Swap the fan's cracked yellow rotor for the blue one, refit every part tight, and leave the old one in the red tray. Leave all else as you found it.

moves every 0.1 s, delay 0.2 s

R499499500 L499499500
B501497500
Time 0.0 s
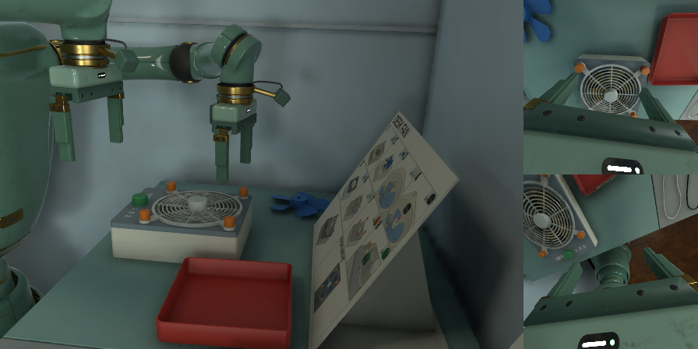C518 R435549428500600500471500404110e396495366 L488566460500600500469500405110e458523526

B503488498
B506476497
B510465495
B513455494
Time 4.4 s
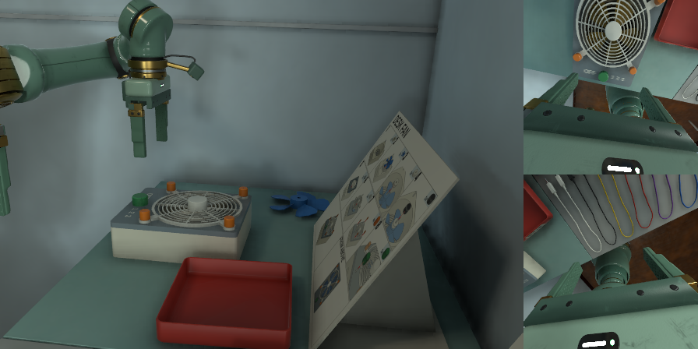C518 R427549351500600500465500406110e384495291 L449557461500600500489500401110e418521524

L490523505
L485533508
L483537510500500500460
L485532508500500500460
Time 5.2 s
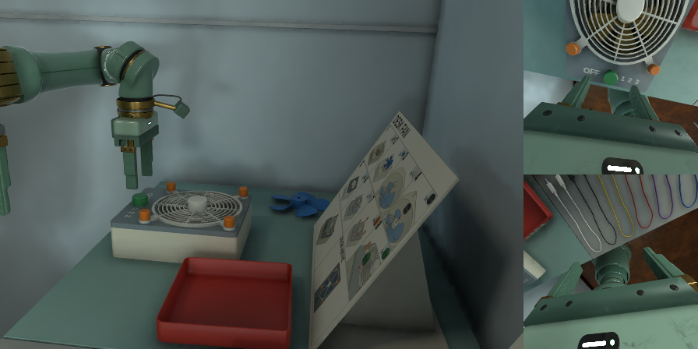C518 R427549351500600500465500406110e384495291 L441576466500600500489500401050e407527530

hold
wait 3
L500510499
L500520499
L500522500
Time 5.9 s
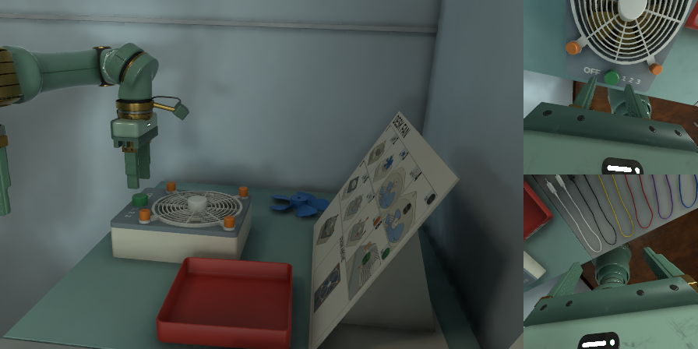C518 R427549351500600500465500406110e384495291 L441576466500600500489500401050e407527530

L500518500
L499512500
L500506500
L499502500
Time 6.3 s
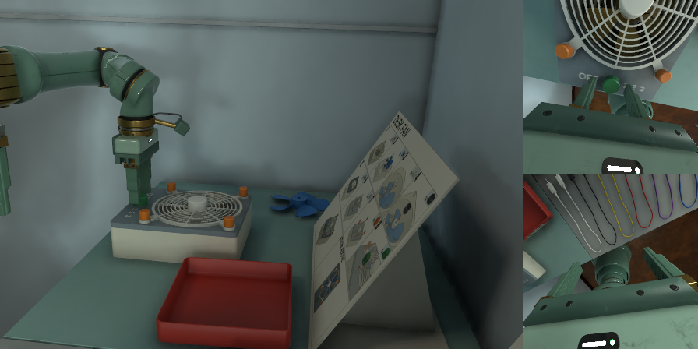C518 R427549351500600500465500406110e384495291 L442585466499600500489500401050e407527530

hold
L499500500
L500500500500500500460
L500500500500500500460
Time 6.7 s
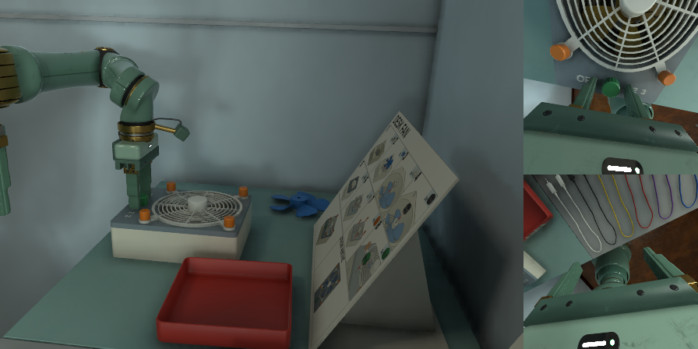C518 R427549351500600500465500406110e384495291 L441586466500600500489500401050e407527530

L500499500500500500460
L499499500500500499490
L499499500500500499490
L499499500500500500490
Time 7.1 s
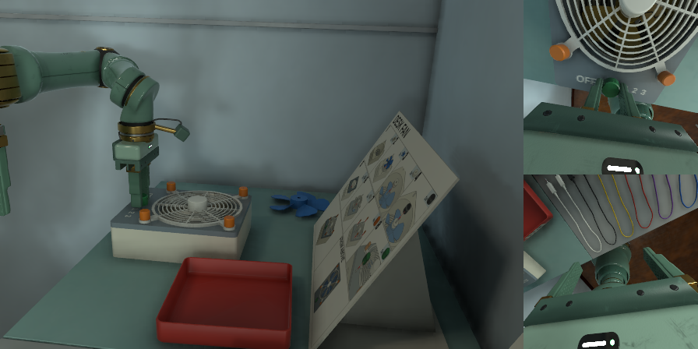C518 R427549351500600500465500406110e384495291 L442586465500600500489500401029e407527530

hold
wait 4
L499495500
L499491500
L500489500
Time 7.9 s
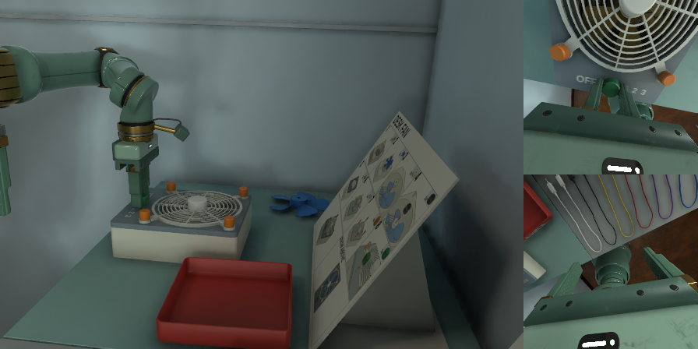C518 R427549351500600500465500406110e384495291 L441586465500600500489500401029e407527530

L500490500
L500493500
hold
hold
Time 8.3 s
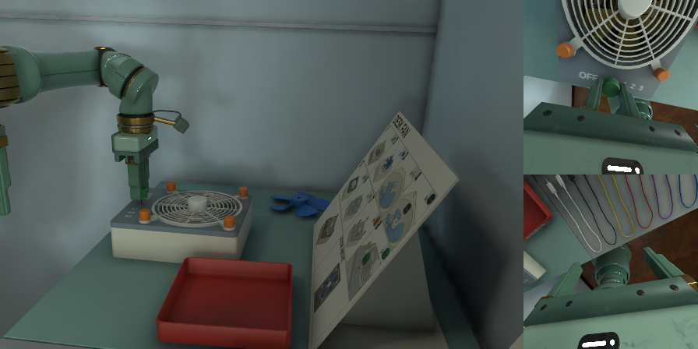C518 R427549351500600500465500406110e384495292 L441582466500600500489500401029e407527530

hold
L507494501
L516488502
L531489504
L543493505
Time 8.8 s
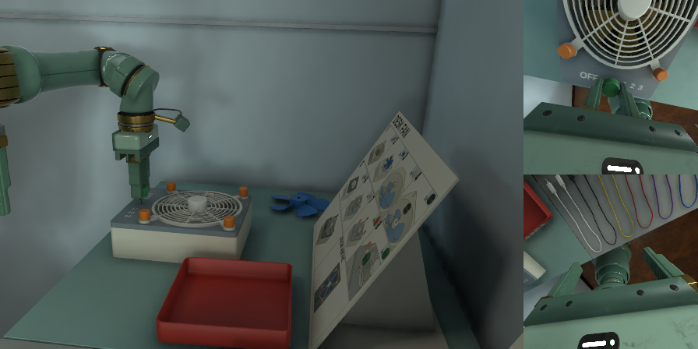C518 R427549351500600500465500406110e384495291 L444580466500600500489500401029e409526529

L549497506
L551498506
L552498506
L553498506
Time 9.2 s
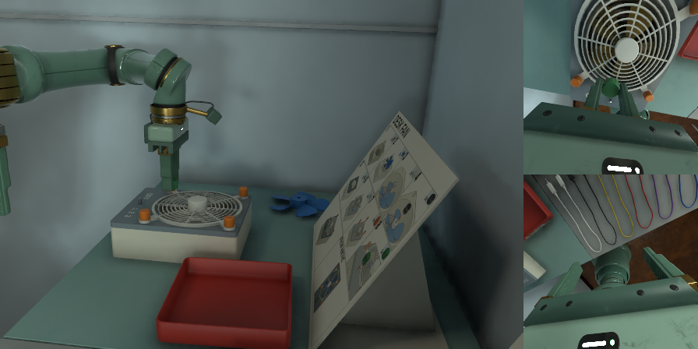C518 R427549351500600500465500406110e384495292 L462578467499600500489500401029e419525524

L553499507
L552500507e528495478
L551502506
L550505506
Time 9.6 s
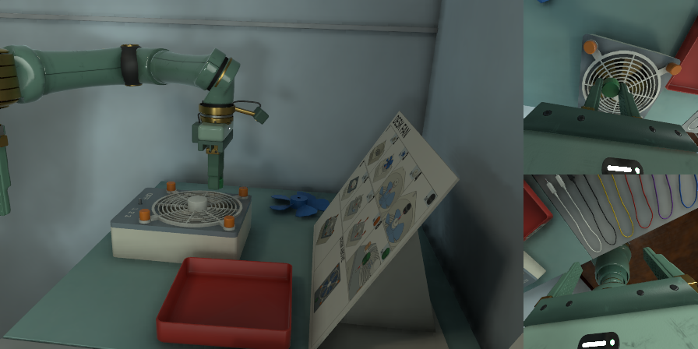C518 R427549351500600500465500406110e384495291 L484577469499600499489499401029e431524515

L542520506
L534535505
L529541504
L525539504
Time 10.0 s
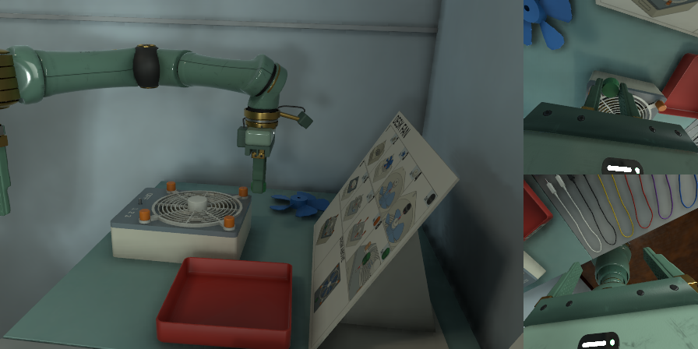C518 R427549351500600500465500406110e384495291 L504583471499600499489499401029e441526504

L516534503
L507528502
L502520501501501499500
L500513500
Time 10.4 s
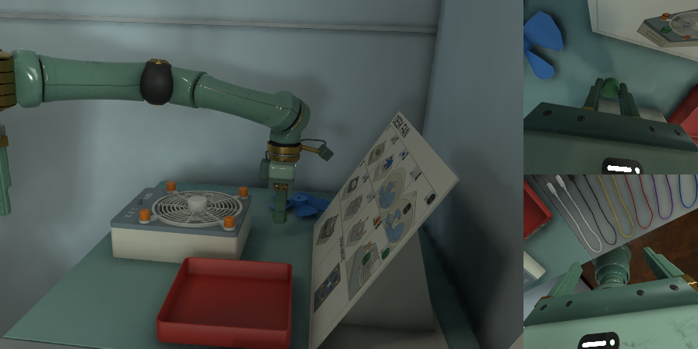C518 R427549351500600500465500406110e384495291 L513599472499600499489499401029e446533497

L500507500
hold
hold
hold
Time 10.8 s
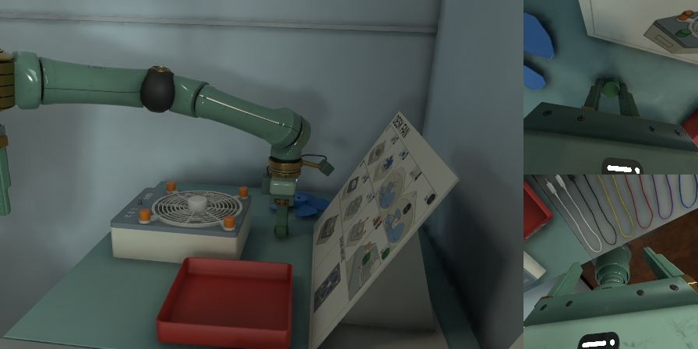C518 R427549351500600500465500406110e384495291 L513604472500600500488500401029e446534496

hold
L499499500
hold
hold
L499499500500500500513
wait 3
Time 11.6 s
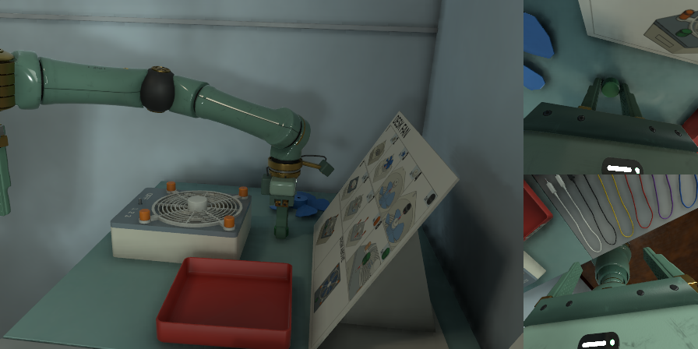C518 R427549351500600500465500406110e384496291 L513604472500600500488500401042e446534496

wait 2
L499489500
L498478501
L491467503
L483462505500500500497
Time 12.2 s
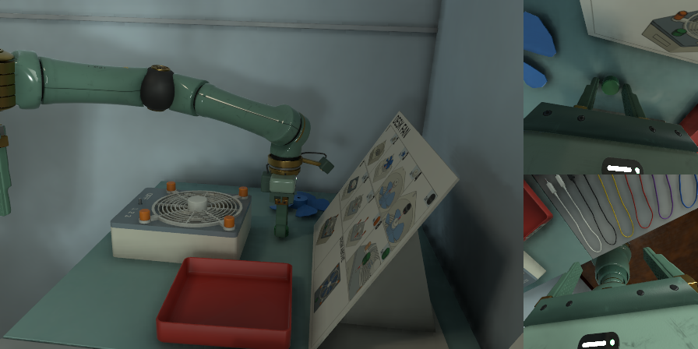C518 R427549351500600500465500406110e384495291 L513599472500600500488500401042e445532497

L474462508500499500497
L467466511
L466471511e475487527
L470475510
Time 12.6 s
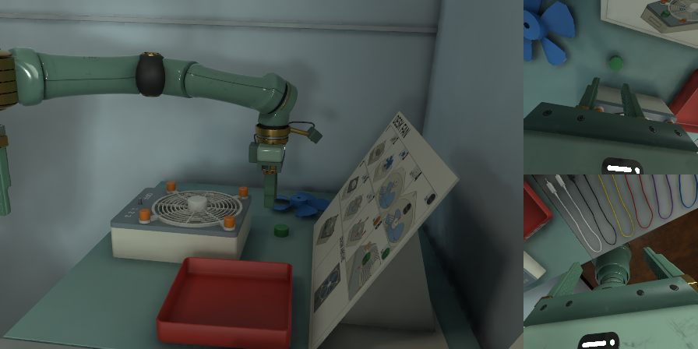C518 R427549351500600500465500406110e384496291 L501583476501600500489500401039e437526508

L476481507
L483487505
L491494503
hold
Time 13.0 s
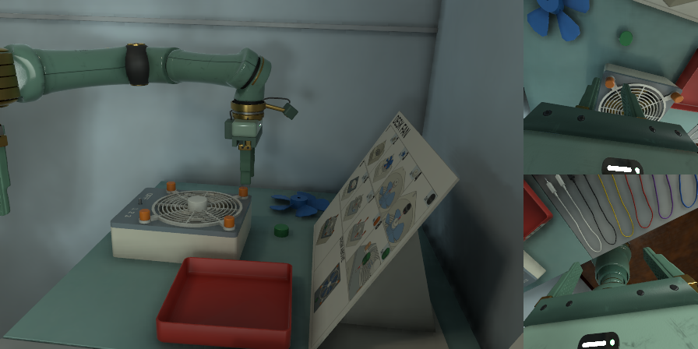C518 R427549351500600500465500406110e384495291 L492575479501600500489500401039e430523516

hold
hold
L499499500
hold
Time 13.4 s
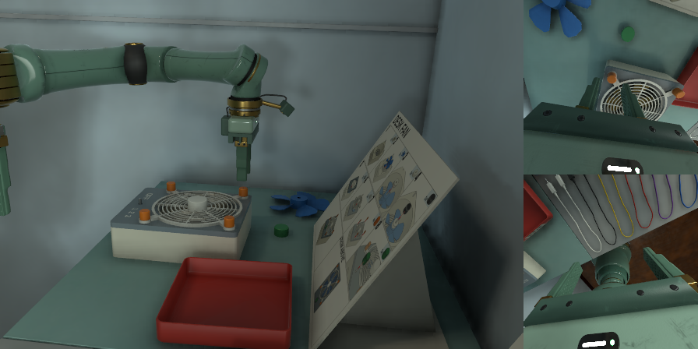C518 R427549351500600500465500406110e384495292 L492575479500600500489500401039e429523516

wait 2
L500509499
L500518498
L500520498
L499516499
